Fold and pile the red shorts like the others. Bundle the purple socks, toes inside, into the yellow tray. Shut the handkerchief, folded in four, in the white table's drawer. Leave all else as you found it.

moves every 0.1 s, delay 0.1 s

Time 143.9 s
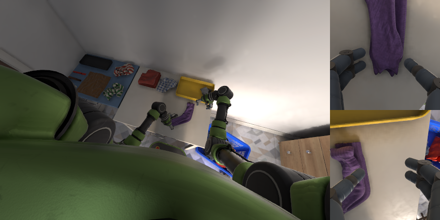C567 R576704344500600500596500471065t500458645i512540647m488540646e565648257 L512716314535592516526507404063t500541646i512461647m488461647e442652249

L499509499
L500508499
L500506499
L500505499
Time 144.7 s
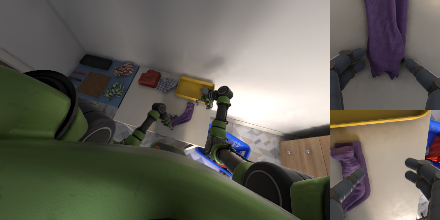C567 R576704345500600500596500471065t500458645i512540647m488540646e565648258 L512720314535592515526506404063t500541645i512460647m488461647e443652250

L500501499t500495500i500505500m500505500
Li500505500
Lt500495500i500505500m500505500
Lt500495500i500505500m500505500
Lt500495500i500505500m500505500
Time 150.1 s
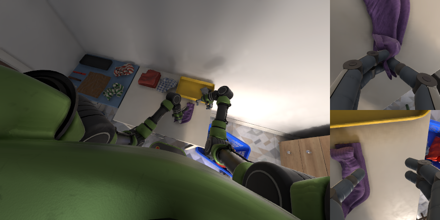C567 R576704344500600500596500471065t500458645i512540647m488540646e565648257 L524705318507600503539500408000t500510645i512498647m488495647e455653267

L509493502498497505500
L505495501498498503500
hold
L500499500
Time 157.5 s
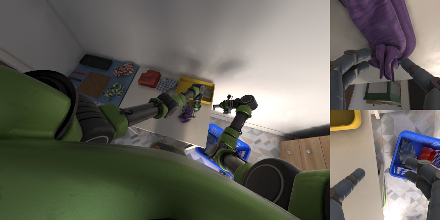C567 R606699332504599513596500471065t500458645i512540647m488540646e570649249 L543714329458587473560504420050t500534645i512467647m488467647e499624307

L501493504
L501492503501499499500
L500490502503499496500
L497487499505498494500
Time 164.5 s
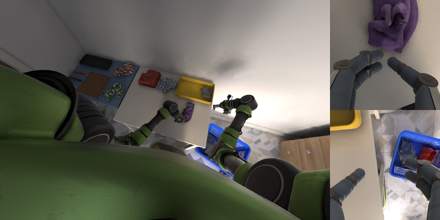C567 R606699333504599513596500471065t500458645i512540647m488540646e571649250 L528712316515598514568500427007t500513645i512489647m488488647e447653259

L506500504500499500500
L508500505
L511501507
L513501509500499500500
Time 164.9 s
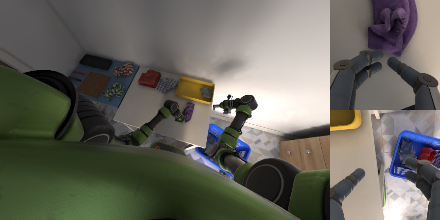C567 R606699333504599513596500471065t500458645i512540647m488540646e571649250 L529712317515598514569500427007t500513645i512489647m488488647e448653260

L514501511500498500500
L515501512
L514501512500498500500
L514501512500498500500
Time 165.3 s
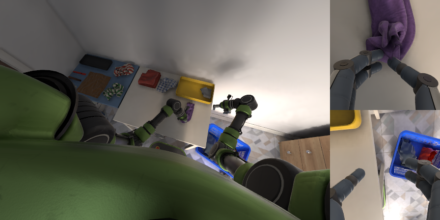C567 R606699333504599513596500471065t500458645i512540647m488540646e571649250 L534713321515598514570500429007t500513645i512489647m488488647e452653264

L513500512500497500500
L513500513500497500500
L513500513500497500500
L513500513500497500500
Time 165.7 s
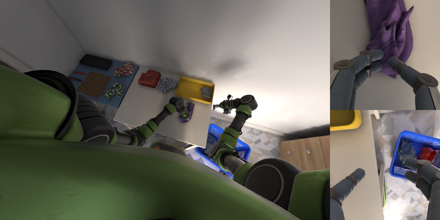C567 R606699333504599513596500471065t500458645i512540647m488540646e571649250 L538713325514598515572500431007t500513645i512489647m488488647e456653268

L512500513500497500500
L511500513501497499500
L510500513501496499500
L510499514
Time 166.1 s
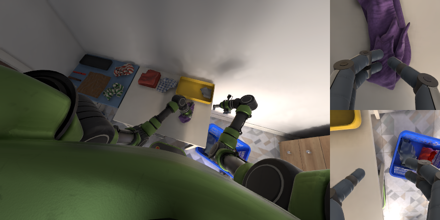C567 R606699333504599513596500471065t500458645i512540647m488540646e570649250 L542714329514598515574500433007t500513645i512489647m488488647e460652272

L510500514500496500500
L510499514500496500500
L509500513500496500500
L508500513500496500500
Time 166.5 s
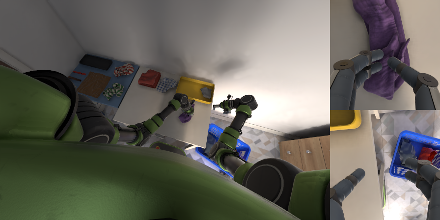C567 R606699333504599513596500471065t500458645i512540647m488540646e571649250 L546714334513598516577500436007t500513645i512489647m488488647e464651275

L507500512
L505499510500497500500
L504499507
L503499505
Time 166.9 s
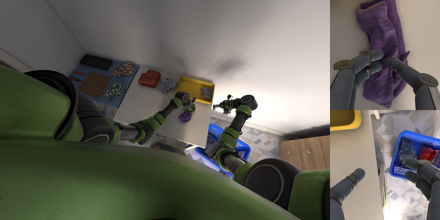C567 R606699332504599513596500471065t500458645i512540647m488540646e570649250 L548714338513598516579500439007t500513645i512489647m488488647e466650278

hold
hold
hold
hold
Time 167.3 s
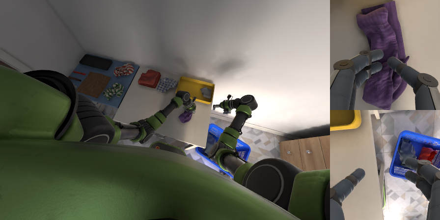C567 R606699332504599513596500471065t500458645i512540647m488540646e570649250 L549714339512598516580500440007t500513645i512489647m488488647e467650279

L499498500t500508500i500491500m500492500
L499496500t500516500i500483500m500484500
L499493501t500515500m500485500
L499490501
L498487501
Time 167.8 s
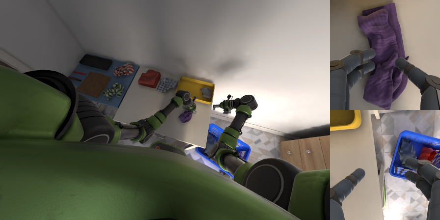C567 R606699332504599513596500471065t500458645i512540647m488540646e570649250 L549713339512598516580500440035t500527646i512475647m488475647e467650279

L497485501
L496484502500499500500
L493485502
L486484502500498500500
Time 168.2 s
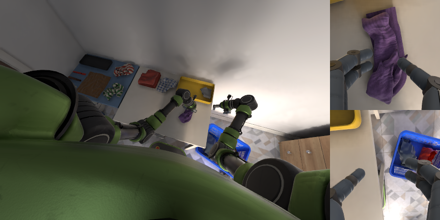C567 R606699332504599513596500471065t500458645i512540647m488540646e570649250 L548708340512598516580500440040t500529645i512472647m488472647e467650279

L478484501500498499500
L469484500500497499500
L461484500
L455485500500497500500
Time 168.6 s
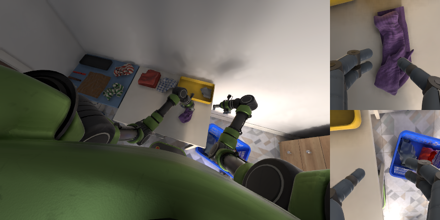C567 R606699332504599513596500471065t500458645i512540647m488540646e570649250 L542704340513598517581499442040t500529645i512472647m488472647e464651277

L451487500500497500500
L450490499499497500500
L450492498499497500500
L452495497
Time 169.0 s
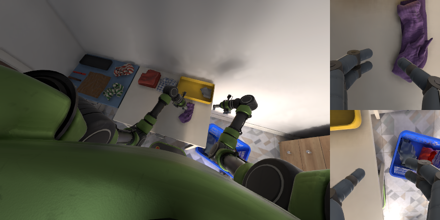C567 R606699332504599513596500471065t500458645i512540647m488540646e571649250 L527700341513598517583499445040t500529645i512472647m488472647e457652271

L454497497500497499500
L456499497501497499500
L456500496501497499500
L456500495501497499500
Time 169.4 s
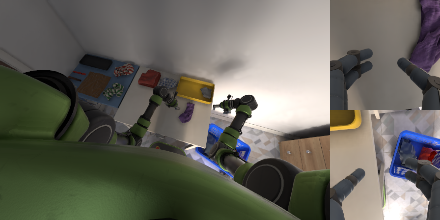C567 R606699333504599513596500471065t500458645i512540647m488540646e571649250 L513699340514598517585498447040t500529645i512472647m488472647e451653264

L456499495
L457499495501498499500
L459500494501498499500
L463500495
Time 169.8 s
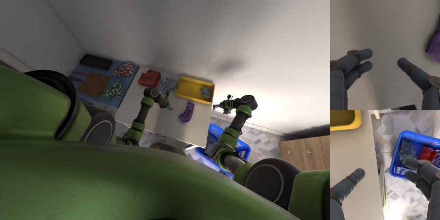C567 R606699333504599513596500471065t500458645i512540647m488540646e571649250 L499699339514597518586497449040t500529645i512472647m488472647e448653257

L468500495500498500500
L475500496500498500500
L481500496
hold
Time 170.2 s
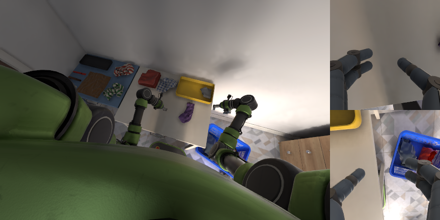C567 R606699333504599513596500471065t500458645i512540647m488540646e571649250 L489699338515597519587496451040t500529645i512472647m488472647e448653252

L494499498
hold
hold
hold
R495499501t500494500i500507500m500507500
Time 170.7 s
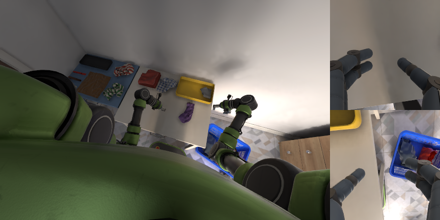C567 R606699333504599513596500471065t500458645i512540647m488540646e571649250 L487699337515597519587496451040t500529645i512472647m488472647e448653250

R490499503499500500500
R483499506497500501500
R477500509495500501500
R470501513494500502500t500499500
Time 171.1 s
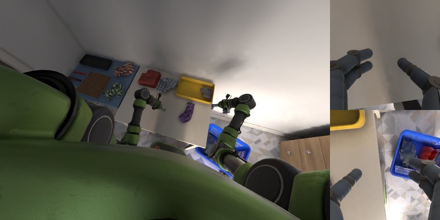C567 R603699334503599511596500471077t500453645i512546647m488546646e570649250 L487699337515597519587496451040t500529645i512472647m488472647e448653250

R466502515493500502500
R463502516493500503500
R462503516492500503500
R462503516492500503500
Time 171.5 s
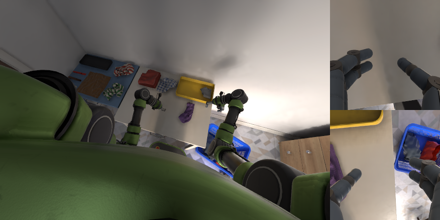C567 R592699338501600504596500471077t500452645i512547647m488547646e569648254 L487699337515597519587496451040t500529645i512472647m488472647e448653250

R463504516492500503500
R464505515492500502500
R466506515492500502500
R467506515492500503500
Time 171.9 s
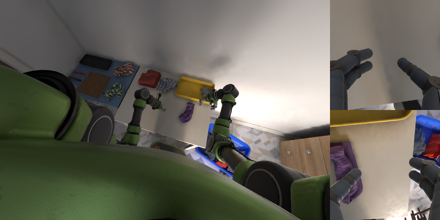C567 R581701343499600494596500471077t500452645i512547647m488547646e568646260 L487699337515597519587496451040t500529645i512472647m488472647e448653250

R468506515492500503500
R469506515491500503500
R471507515491500502500
R472508515491500501500
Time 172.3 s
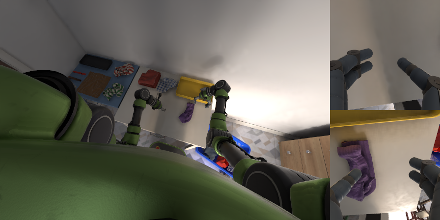C567 R571703348496599485596500471077t500452645i512547647m488547646e567643267 L487699337515597519587496451040t500529645i512472647m488472647e448653250

R473510514491500500500
R474512514491501500500
R476513513491501500500
R479512511492501500500
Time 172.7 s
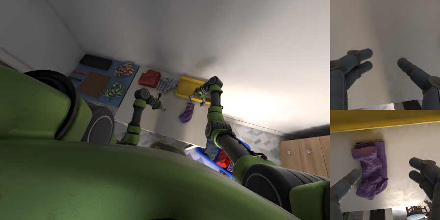C567 R562707353495597474596497471077t500452645i512547647m488547646e565638277 L487699337515597519587496451040t500529645i512472647m488472647e448653250

R482510509493500500500
R486508506495500500500
R490506504497500500500
R494503502
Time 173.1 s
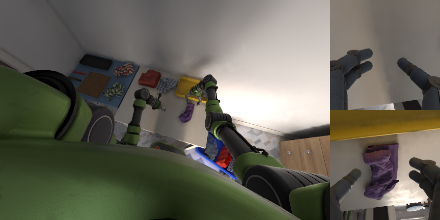C567 R557710356495594467596494471077t500452645i512547647m488547646e564631286 L487699337515597519587496451040t500529645i512472647m488472647e448653250

hold
R499499500500500500500
hold
hold
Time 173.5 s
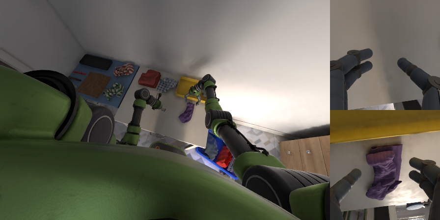C567 R556711356495594466596494471077t500452645i512547647m488547646e564629289 L487699337515597519587496451040t500529645i512472647m488472647e448653250

hold
R500501498
R500504498
R500507498
R500510499
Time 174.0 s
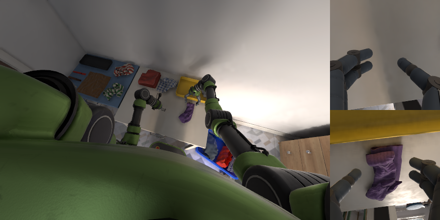C567 R556712356495594466596494471077t500452645i512547647m488547646e564629289 L487699337515597519587496451040t500529645i512472647m488472647e448653250

R499512499
R499514500
R499514499
R499513499
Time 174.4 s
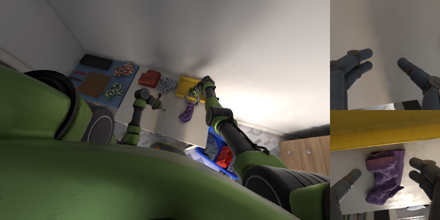C567 R555716356495594466596494471077t500452645i512547647m488547646e564627292 L487699337515597519587496451040t500529645i512472647m488472647e448653250

R500510499
R500507498
R500504498
hold
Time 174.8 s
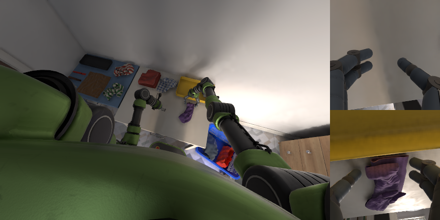C567 R555719356495594466596494471077t500452645i512547647m488547646e564622296 L487699337515597519587496451040t500529645i512472647m488472647e448653250

hold
Rt500499500
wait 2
Rt500505500i500495500m500495500
hold
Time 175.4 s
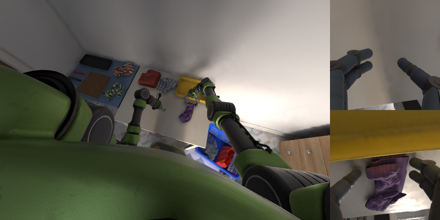C567 R555719357495594466596495471077t500453645i512547647m488547646e565622297 L487699337515597519587496451040t500529645i512472647m488472647e448653250

Rt500506500i500495500m500495500
Rt500506500i500495500m500495500
Ri500495500m500495500
Rt500506500i500495500m500495500
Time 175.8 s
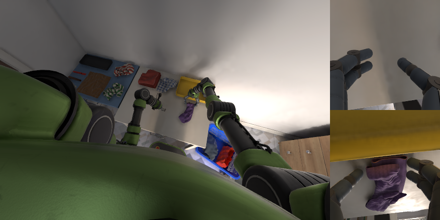C567 R555719357495594466596495471070t500456645i512543647m488542646e565621297 L487699337515597519587496451040t500529645i512472647m488472647e448653250

Ri500495500m500495500
Rt500505500i500495500m500495500
Rt500505500i500495500m500495500
Rt500505500i500495500m500495500
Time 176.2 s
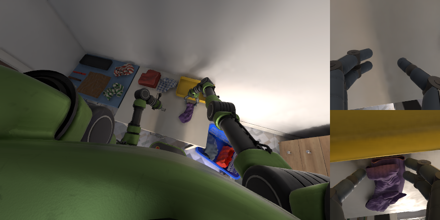C567 R555719357495594466596495471060t500460645i512539647m488536646e565622297 L487699337515597519587496451040t500529645i512472647m488472647e448653250

Rt500505500i500495500m500495500
Rt500505500i500495500m500495500
Ri500495500m500495500
Rt500505500i500495500m500495500
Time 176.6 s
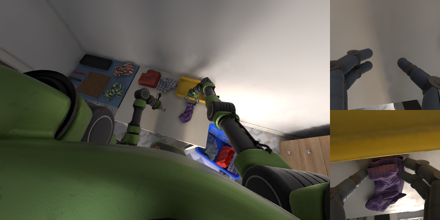C567 R555719357495594466596494471053t500464645i512537647m488531647e565622297 L487699337515597519587496451040t500529645i512472647m488472647e448653250

Ri500495500m500495500
Rt500504500i500495500m500495500
Rt500504500i500495500m500495500
Rt500504500i500495500m500495500
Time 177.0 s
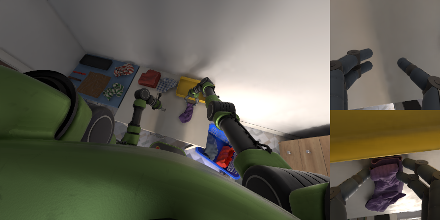C567 R555719357496594466596494471044t500469645i512536647m488525646e565622297 L487699337515597519587496451040t500529645i512472647m488472647e448653250

Rt500504500i500495500m500495500
Rt500504500m500495500
Rt500504500i500495500m500495500
Rt500504500i500499500m500495500
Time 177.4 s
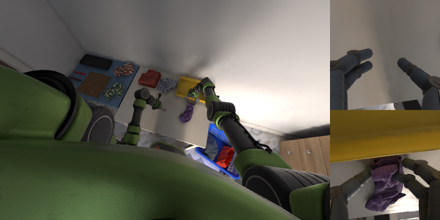C567 R556719357496594466595494471037t500473645i512535647m488519647e565622297 L487699337515597519587496451040t500529645i512472647m488472647e448653250

Rt500504500m500495500
Rt500504500m500495500
Rt500504500m500495500
Rt500504500i500499500m500495500
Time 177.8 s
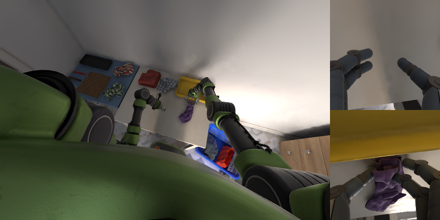C567 R555719357496594466595494471030t500478645i512535647m488513647e565622297 L487699337515597519587496451040t500529645i512472647m488472647e448653250

Rt500504500m500495500
Rt500504500m500495500
Rt500504500m500495500
Rt500504500i500499500m500495500
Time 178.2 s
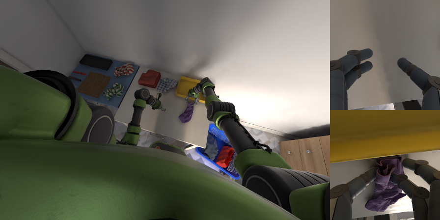C567 R555720357496594466595494471022t500482645i512535646m488508647e564622297 L487699337515597519587496451040t500529645i512472647m488472647e448653250

Rt500504500m500494500
Rt500504500
Rt500504500i500500501
Rt500505500m500497499
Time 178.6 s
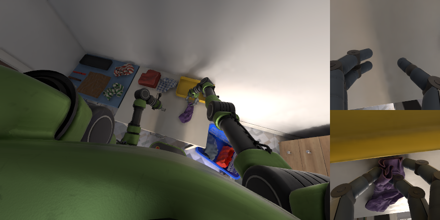C567 R555720357496594466595494471016t500486645i512536646m488503647e565622297 L487699337515597519587496451040t500529645i512472647m488472647e448653250

Rt500505500
Rt500506500
Rt500506500
Rt500503499i500498500
Rt500514493i500488498m500486494
Rt500525485i500479495m500478488
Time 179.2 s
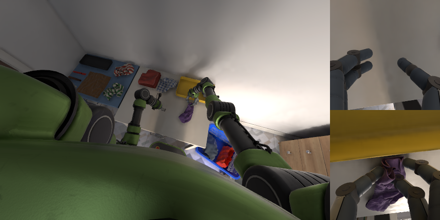C567 R555719357495594466596494471014t500490647i512536647m488505648e565621297 L487699337515597519587496451040t500529645i512472647m488472647e448653250

Rt500531480i500473493m500472483
hold
Rt500525484i500491497m500473484
Rt500520489i500501501m500476488
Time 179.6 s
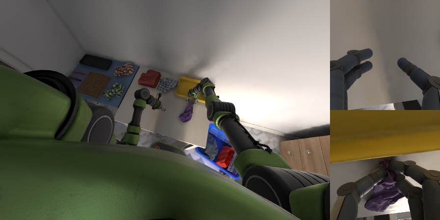C567 R555720356495594466596494471000t500496644i512514642m488506648e564622297 L487699337515597519587496451040t500529645i512472647m488472647e448653250

Rt500514493i500506502m500481491
Rt500512494i500507502m500483492
Ri500505502
hold
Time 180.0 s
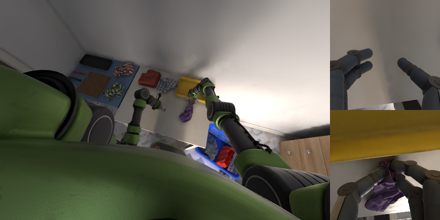C567 R555720356495594466596494471000t500496644i512519643m488506649e565622297 L487699337515597519587496451040t500529645i512472647m488472647e448653250

R500499499500500499500
hold
hold
R500499498500500499500
hold
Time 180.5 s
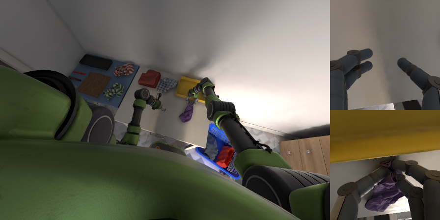C567 R555720356496594466595493471000t500496644i512519644m488506649e564621297 L487699337515597519587496451040t500529645i512472647m488472647e448653250

R499499498499500499500
hold
R499499498499500499500
R500499498500500499500
